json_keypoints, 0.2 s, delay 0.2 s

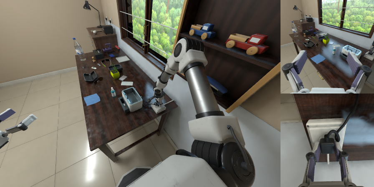R 510 -435 69, 1 -20 -98, 100 0 1, 35. L 535 276 407, 75 -65 -7, -66 -75 -2, 96. Camera 124 -36 742, 61 -33 -72, -47 -88 0
{"right": {"points": [508.0, -410.7, 186.5, 482.2, -434.5, 68.5, 537.0, -434.5, 69.2]}, "left": {"points": [444.6, 354.3, 415.3, 496.8, 232.1, 405.7, 573.0, 319.5, 408.5]}}

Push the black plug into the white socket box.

{"right": {"points": [508.0, -411.1, 173.5, 500.1, -435.3, 55.8, 520.1, -435.2, 56.2]}, "left": {"points": [444.8, 354.2, 414.9, 497.1, 232.0, 405.0, 573.3, 319.4, 408.0]}}
